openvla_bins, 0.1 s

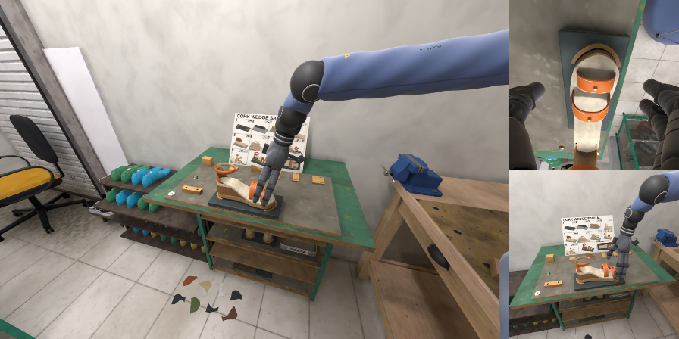R 41 58 617, -25 80 55, -26 49 -83, 134, tips 0 -79 177, 15 77 178, -15 78 178. Base. Head -9 30. Camera 474, 0 -87 -50

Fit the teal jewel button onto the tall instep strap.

123 112 122 135 131 126 199 128 129 129 128 125 129 128 126 129 128 128 128 128 128
